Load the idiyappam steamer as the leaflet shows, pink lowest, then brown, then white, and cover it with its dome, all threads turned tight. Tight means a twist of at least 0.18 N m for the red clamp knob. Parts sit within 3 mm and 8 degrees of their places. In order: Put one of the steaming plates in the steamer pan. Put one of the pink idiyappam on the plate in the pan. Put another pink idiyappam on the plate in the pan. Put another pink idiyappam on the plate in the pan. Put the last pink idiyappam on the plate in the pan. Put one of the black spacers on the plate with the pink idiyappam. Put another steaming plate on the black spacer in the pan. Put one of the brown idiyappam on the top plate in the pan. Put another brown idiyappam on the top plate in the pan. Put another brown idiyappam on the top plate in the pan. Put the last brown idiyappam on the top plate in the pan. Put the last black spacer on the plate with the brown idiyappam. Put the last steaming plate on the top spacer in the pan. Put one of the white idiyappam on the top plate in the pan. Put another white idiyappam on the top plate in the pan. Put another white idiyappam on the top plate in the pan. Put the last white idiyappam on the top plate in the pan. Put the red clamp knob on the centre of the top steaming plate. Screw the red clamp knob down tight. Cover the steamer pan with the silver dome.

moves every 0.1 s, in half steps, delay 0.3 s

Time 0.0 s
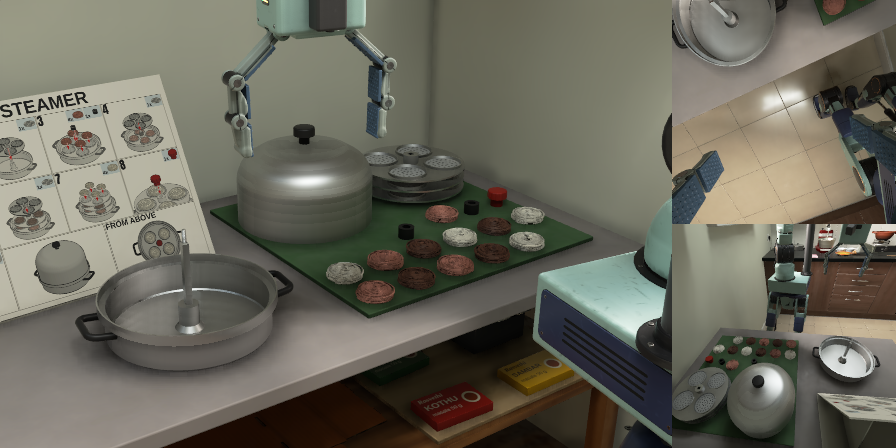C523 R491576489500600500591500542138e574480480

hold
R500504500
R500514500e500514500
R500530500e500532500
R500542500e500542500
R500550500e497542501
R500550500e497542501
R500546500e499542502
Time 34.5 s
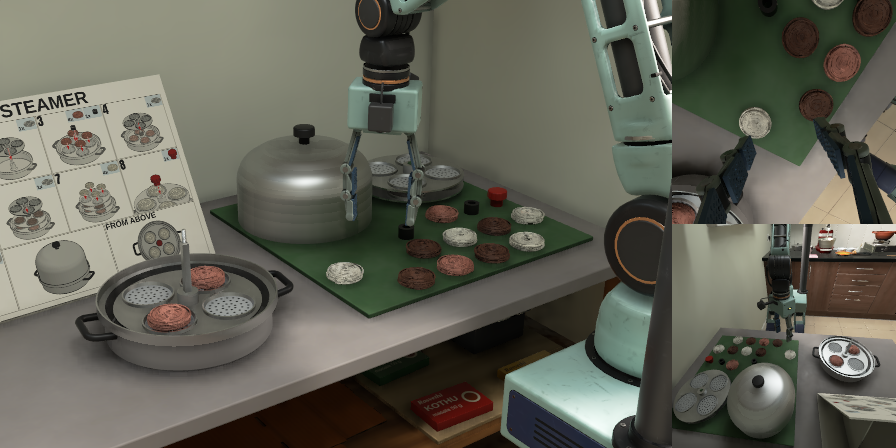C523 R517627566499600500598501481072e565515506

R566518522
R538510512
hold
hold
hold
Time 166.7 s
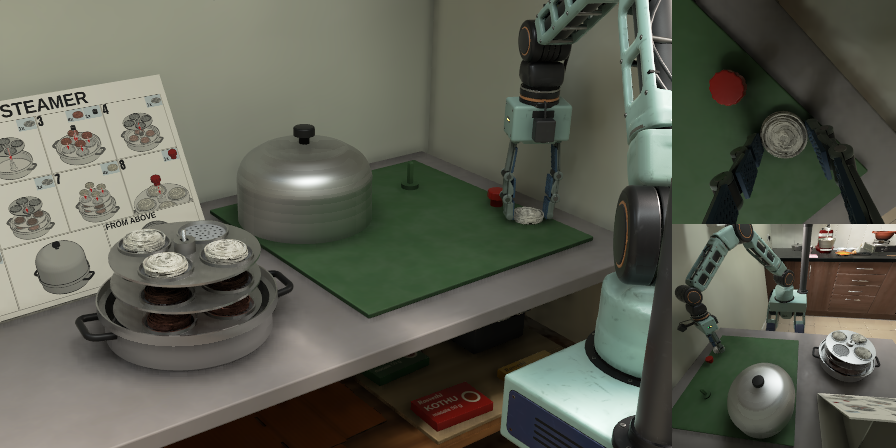C523 R580648622500600500600500507054e591536546

R493446496
R465436479
R435446461
R416460450
R412472446
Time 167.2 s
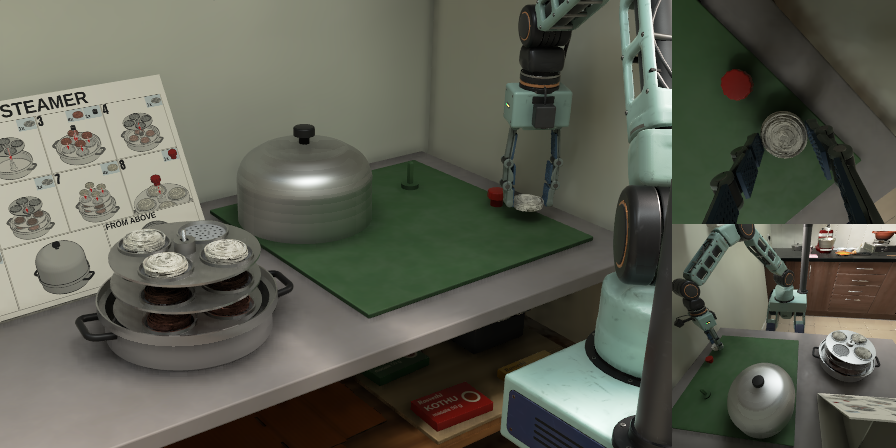C523 R578641621500600500600500507053e591534543

R406478443
R409480443e473480470
R409480443e476484473
R407478445
R404478442
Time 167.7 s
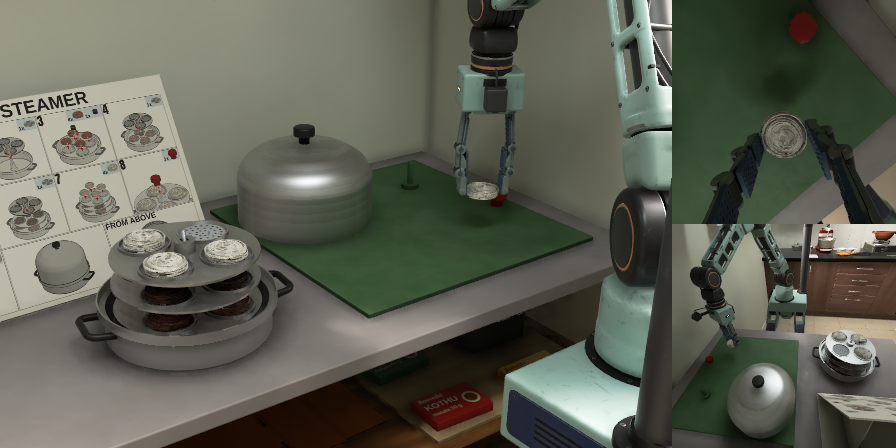C523 R555631607500600501600500507053e582526533

R406478443
R409480443
R407480442
R406480443
R406478443
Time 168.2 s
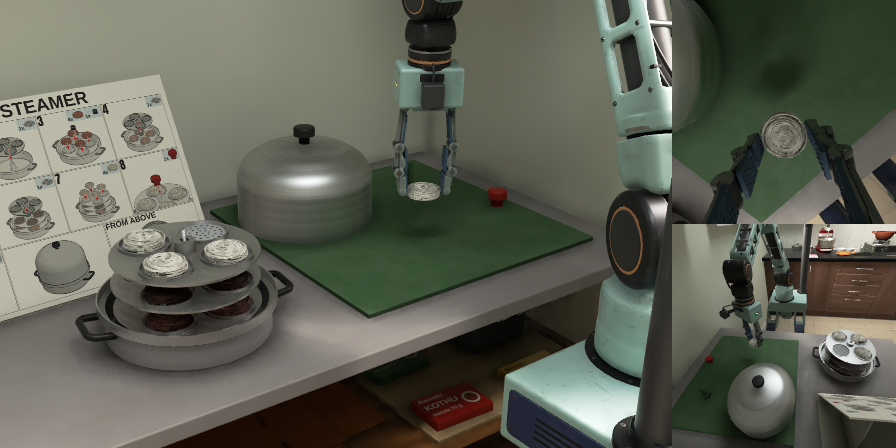C523 R529626592500600501600500507053e575522525

R407478445
R407478445
R406480443
R409480443e463514505
R407480442e461516505
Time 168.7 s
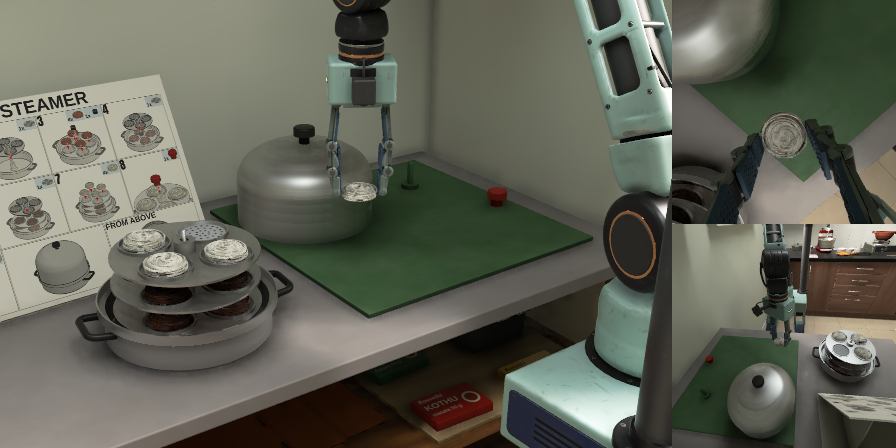C523 R504620577500600501600500507053e566521520

R409480446
R406482443
R406482443499500501500
R407484445
R410486444
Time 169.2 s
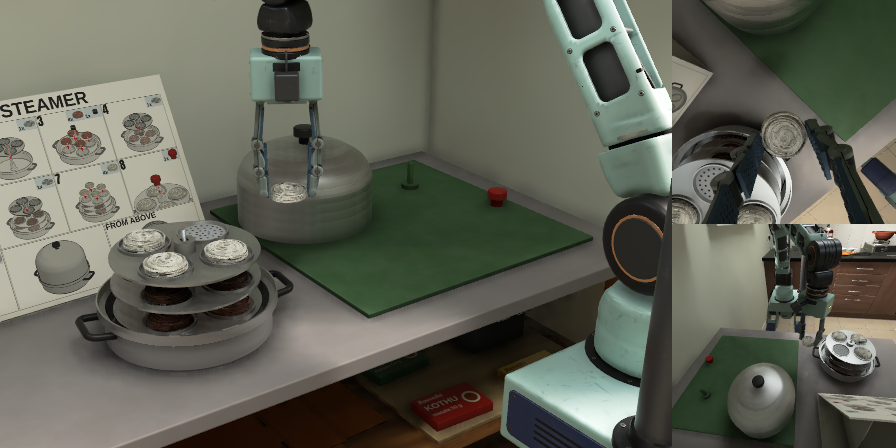C523 R478614562500600501600500507053e555525520

R422492452
R441500464
R468502482
hold
hold
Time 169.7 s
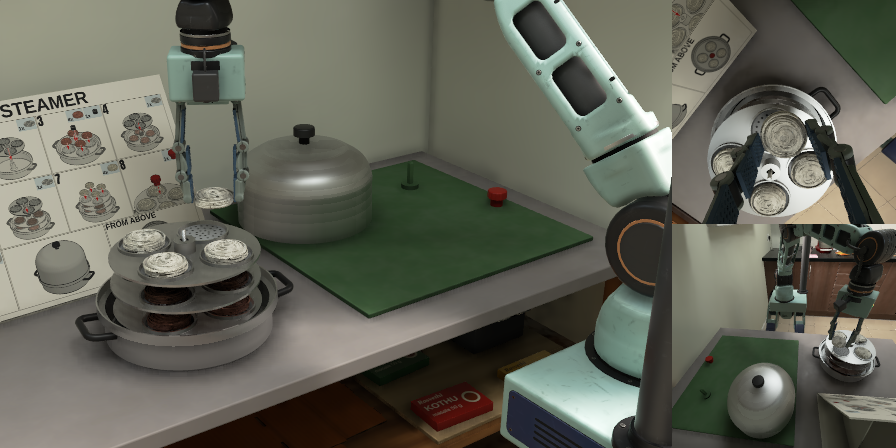C523 R457611549500600500600500507053e539533519

hold
R500524500
R501544499
R503544500
R500528500
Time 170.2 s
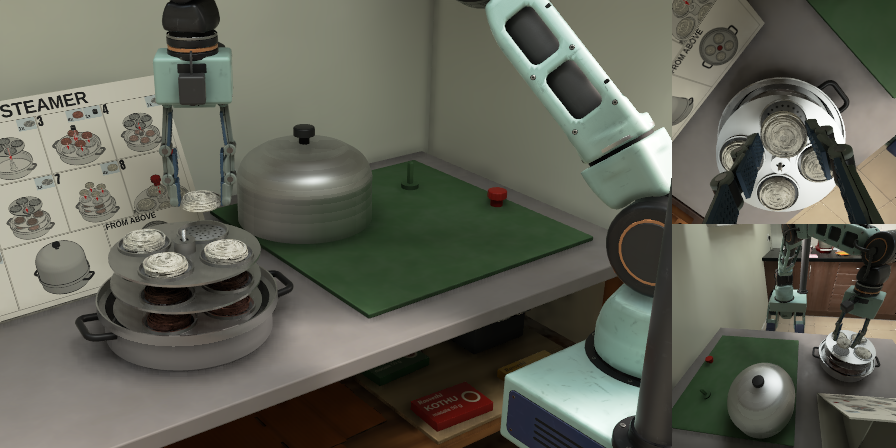C523 R452611546500600500600500507053e536535518

R500518500
R500512500
hold
R500502500500500500515
hold
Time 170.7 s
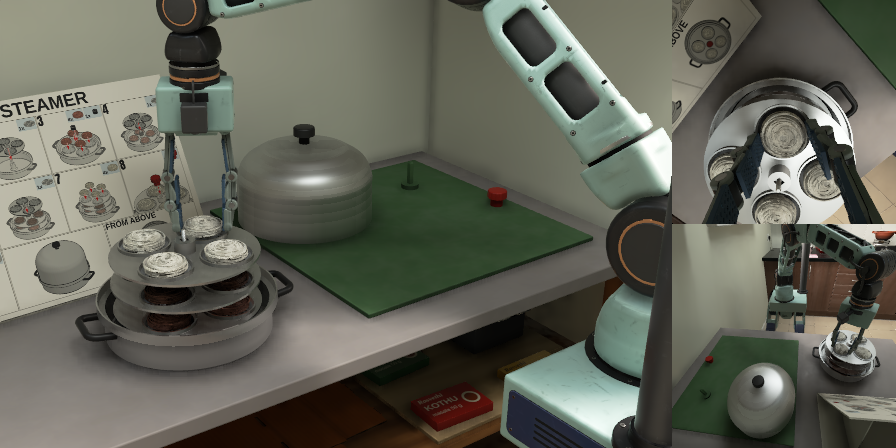C523 R453620546500600500600500507053e535536519

hold
hold
hold
hold
R501472501
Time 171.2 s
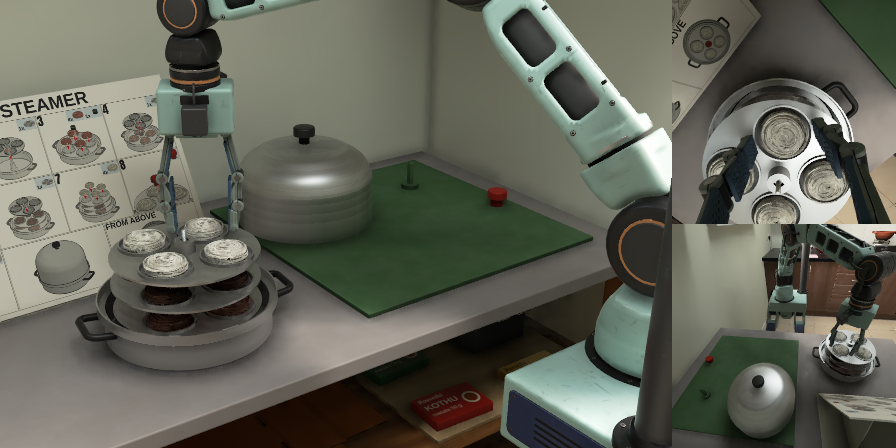C523 R453621546500600500600500507068e535536519

R507448507500498500484
R533448526
R562470550499496499500
R579490565499496499500e556474521
R585506567500494500500
R586514569500494500500
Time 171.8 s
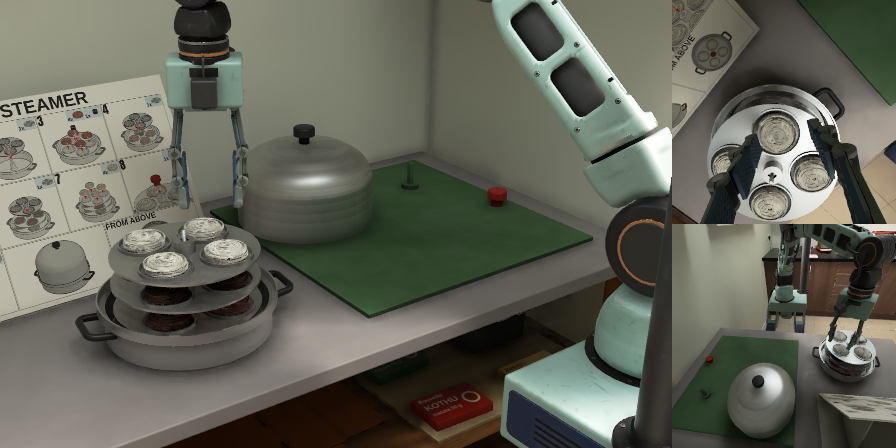C523 R458612550500600501600500508053e538533519

R585514567500494500500
R583512569501494499500
R583512569501494499500
R583512569499494499500
R586514569499494499500
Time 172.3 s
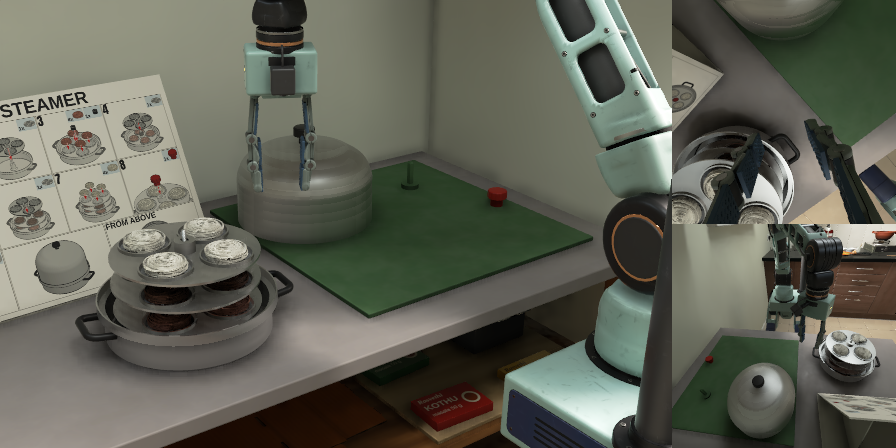C523 R481614568499600500599501514052e553526523

R585514570501494499500
R585514567501496499500
R583516569500496500500
R583516569500494500500e537510528
R583516569501494499500
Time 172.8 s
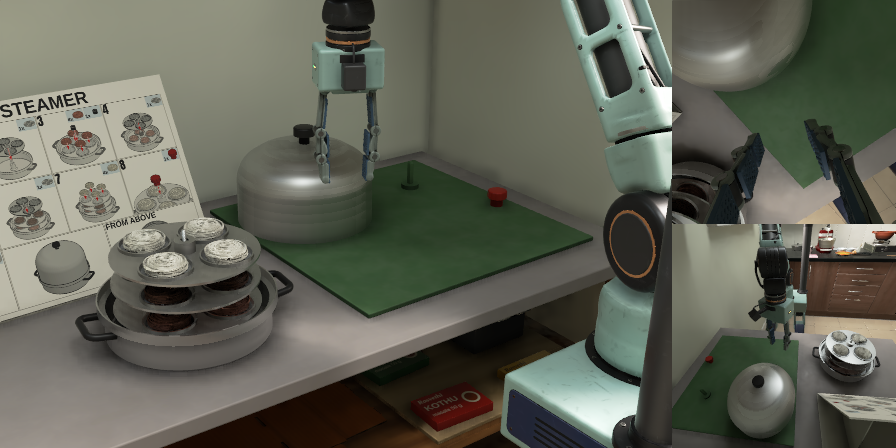C523 R504618587500600500598500520052e563525527

R585518567501494499500
R583520566500494500500
R585520567500494500500
R583520569503494500500
R583522569503494500500
